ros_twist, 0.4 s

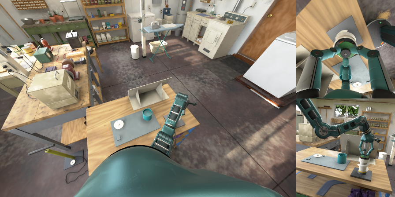R 446 -364 1023, 0 0 -100, -59 81 0, 31, tips 0 -24 152, 21 12 152, -20 11 152. Base. Camera 102 -20 1713, 61 -16 -78, -26 -97 0

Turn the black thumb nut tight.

twist: {linear: {x: -0.001, y: 0.002, z: 0.000}, angular: {x: 0.00, y: 0.00, z: -0.04}}
gripper: {position: 0.027}
thumb: {thumb_x: 0.000, thumb_y: 0.009, thumb_z: 0.000}
index: {index_x: -0.007, index_y: -0.004, index_z: 0.003}
middle: {middle_x: 0.008, middle_y: -0.006, middle_z: 0.002}
cmd_vel: {linear: {x: 0.000, y: 0.000}, angular: {z: 0.000}}
